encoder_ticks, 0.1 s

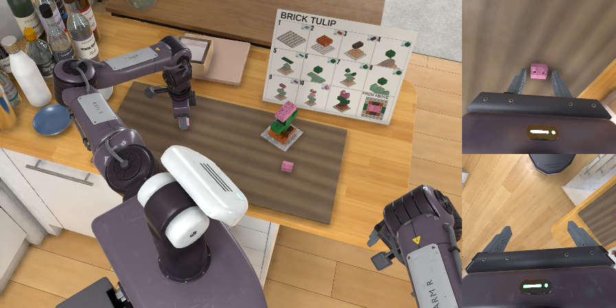R joints -23 146 46 119 -66 45 163, 408 -174 323, 0 0 -100, 0 100 0, 110. L joints 106 95 -123 90 -73 -2 57, 339 565 39, 0 0 -100, 48 88 0, 49. Torso joints 830. Base. Camera -20 -232 1176, 30 45 -84, 83 -56 0
1785,3709,2567,3397,1297,2566,3900,110,3250,3126,653,3074,1217,2031,2695,49,830,0,0,2048

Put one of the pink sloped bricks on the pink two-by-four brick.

1786,3708,2566,3398,1296,2566,3900,110,3235,3117,641,3068,1243,2036,2698,19,831,0,0,2048
